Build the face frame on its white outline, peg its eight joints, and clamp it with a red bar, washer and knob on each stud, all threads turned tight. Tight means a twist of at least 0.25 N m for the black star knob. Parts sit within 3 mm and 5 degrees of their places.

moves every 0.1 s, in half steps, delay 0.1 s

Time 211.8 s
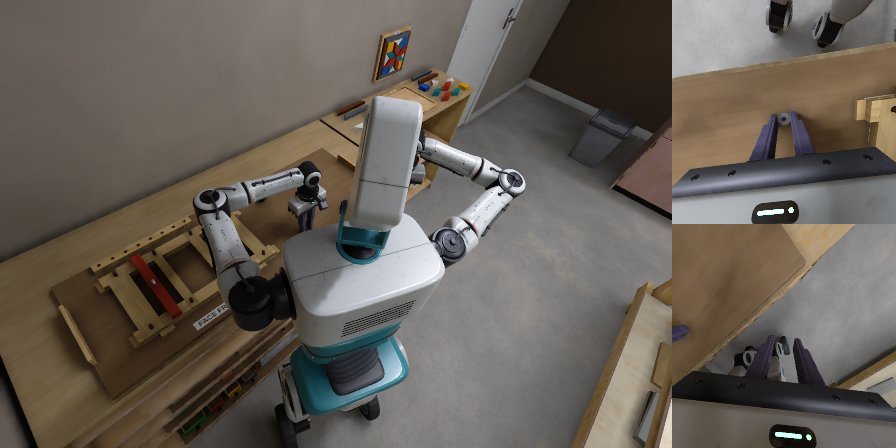C549 R572709455500600500600500493035e641657431 L498738446500600500429500430024e436669402

L496436499
L486430492e488460492
L468434481e472458482
L443452466
L420472451
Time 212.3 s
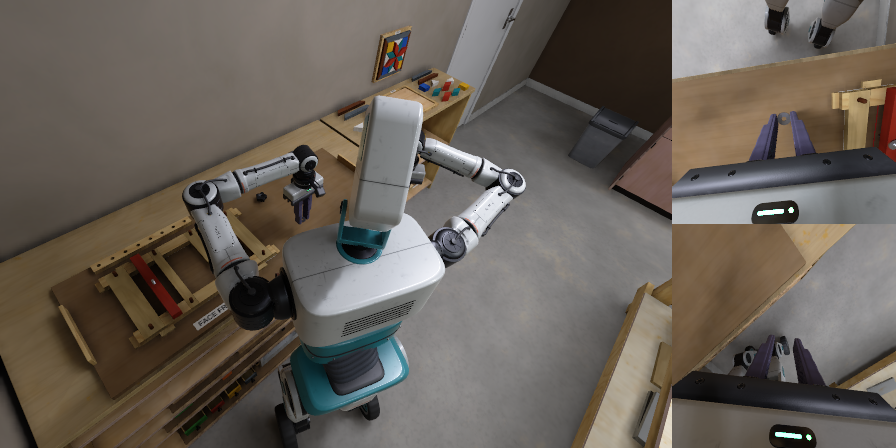C549 R572709455500600500600500493035e641657431 L493722443500600501429501430024e433661400

L401488439
L390496432498498501500
L387500429
L387502429e424506392
L387502429498498499500e435500382
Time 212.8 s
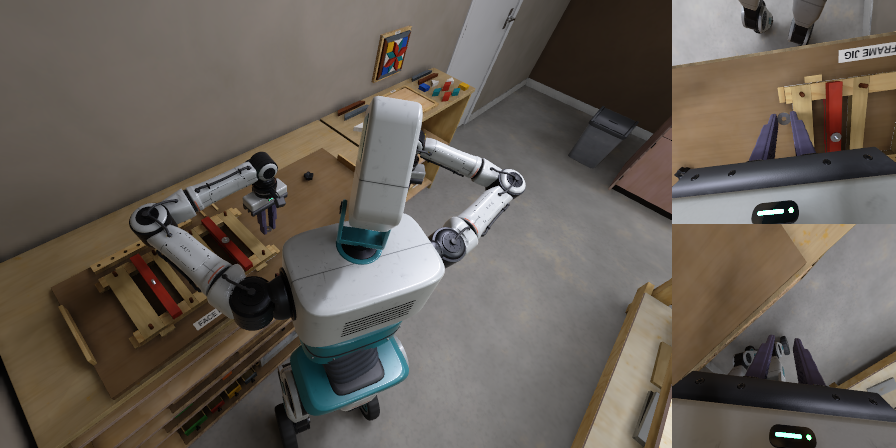C549 R572709455500600500600500493035e641657431 L461719423500600501429501429024e406662373

L387502429
L384502431
L384500431
L387500429499498502500
L387500429
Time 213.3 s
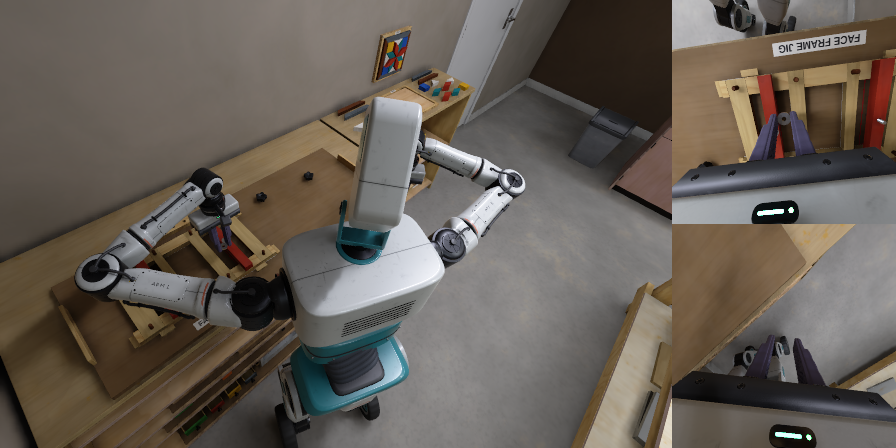C549 R572709455500600500600500493035e641657431 L429719403501600501430501428024e396665337

L386500431
L386502431498498501500
L390504434
L399506437
L419514449
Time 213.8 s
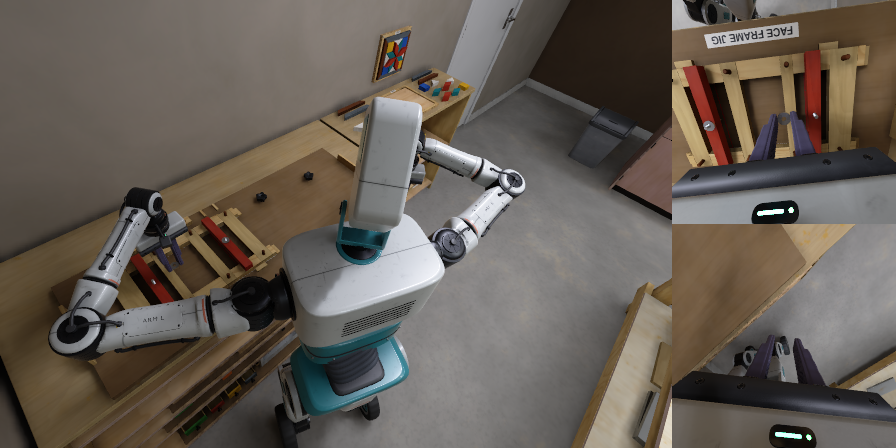C549 R572709455500600500600500493035e641657431 L402720386501600500431501427024e398666314

L439520465
L464520480
L484516491
L496510499
L500504500
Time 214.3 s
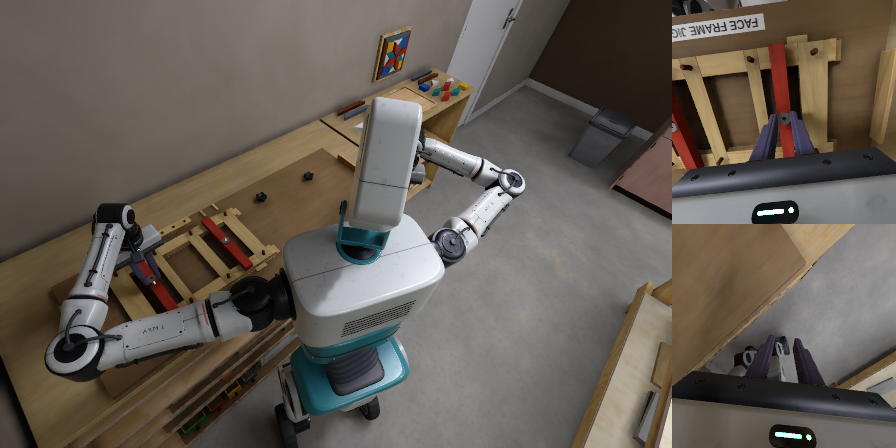C549 R572709455500600500600500493035e641657431 L390724379500600500431500427024e401666306

hold
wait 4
L500502500
L498504499
L498506499
L500510500
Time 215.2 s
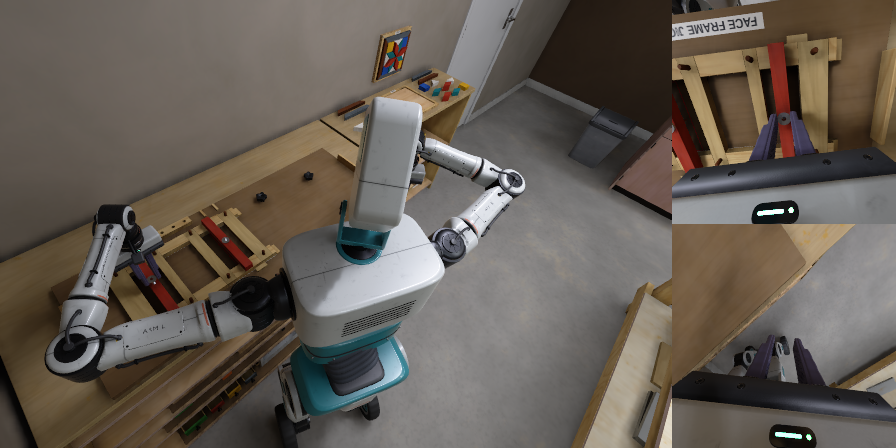C549 R572709455500600500600500493035e641657431 L390725379500600500431500427024e401666305

L500510500
L499510502
L500510500
L500512500
L500512500
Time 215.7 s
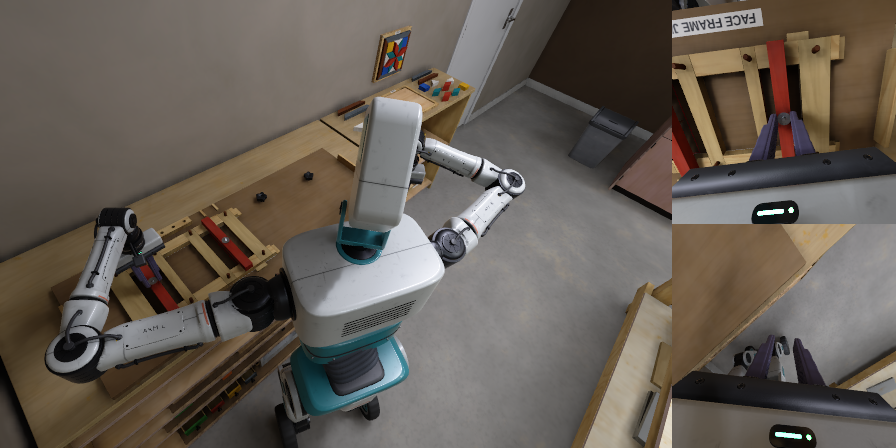C549 R572709455500600500600500493035e641657431 L390729379500600500431500427024e401666305

L500510500
L500508500
hold
hold
L500502500500500500510
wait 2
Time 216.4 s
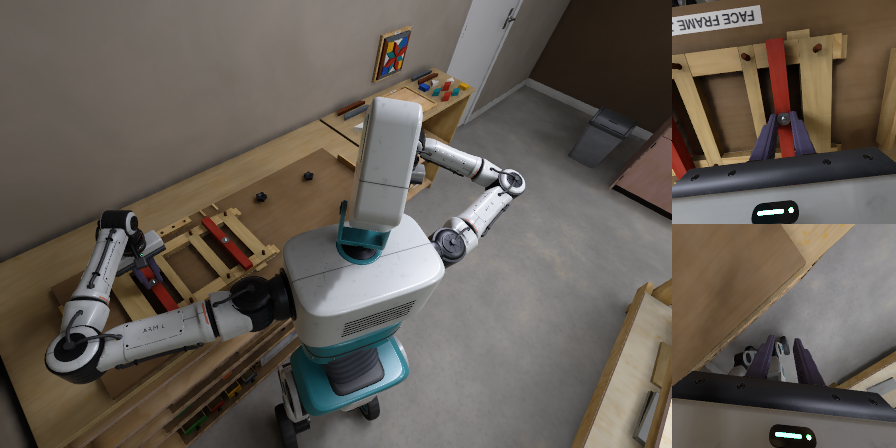C549 R572709455500600500600500493035e641657431 L390730379500600500431500427024e401666305

hold
hold
hold
L500494500
L500484500
L501468502500498500500
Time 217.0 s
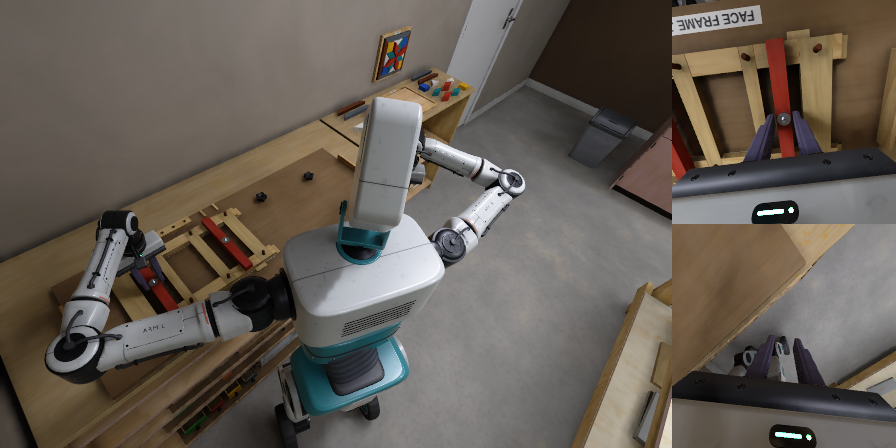C549 R572709455500600500600500493035e641657431 L390729379500600500431500428034e401666305

L505450505500494500500
L512444518500484500519
L523450537500470500500
L537464560500452500500
L550482580500434500500e481492582
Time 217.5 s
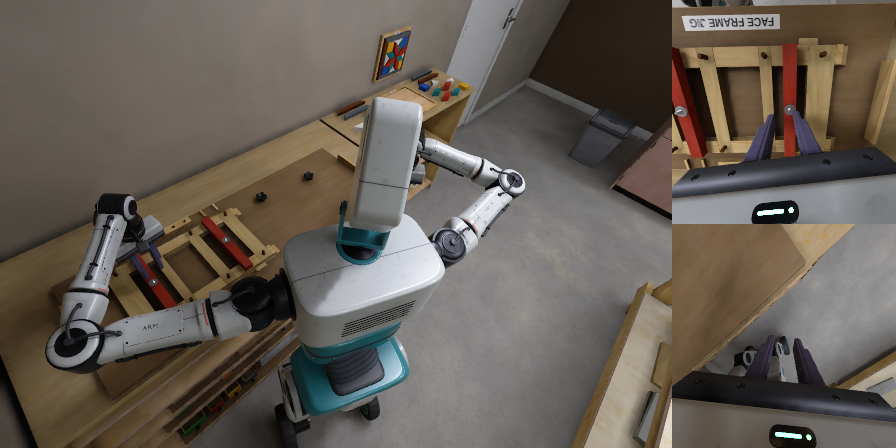C549 R572709455500600500600500493035e641657431 L393718383500600500441500419034e399666310

Re501494498 L559494593500422500500e482488595
L562498598500416500500e489488601
L564498601500416500500
L565500601501416498500
L564502601502414501500
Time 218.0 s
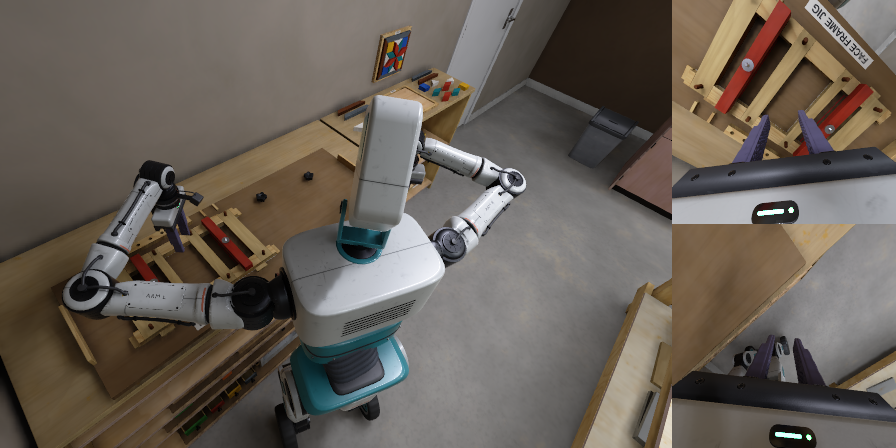C549 R572709455500600500600500493035e641656431 L409715409500600499509499400053e396663337

L564500601502414501500
L564500599502414501500e530490602
L564500599502416501500e540486602
L564500601502416501500e549490601
L564500601502414499500e558492599
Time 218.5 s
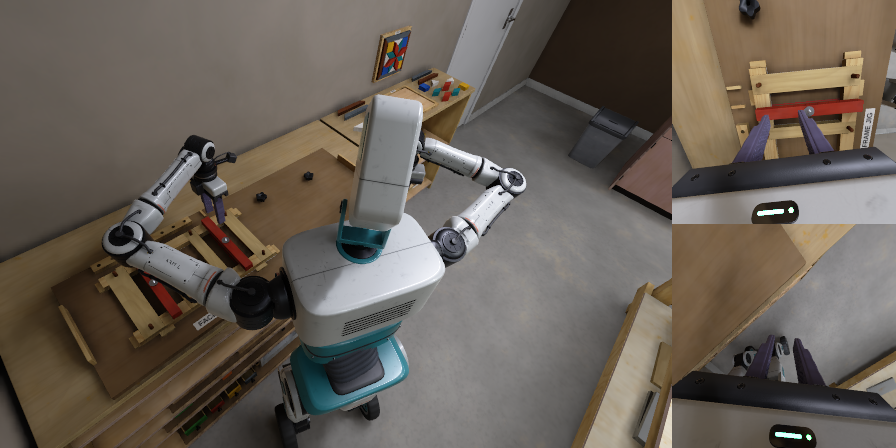C549 R572709455500600500600500493035e641656431 L426715437500600499579500439053e403661367

L564500601502414499500e567490595
L564500601502416501500e578492592
L562500598502418501500e587492584
L559504595502420501500e597496579
L552516583502430501500e595500563
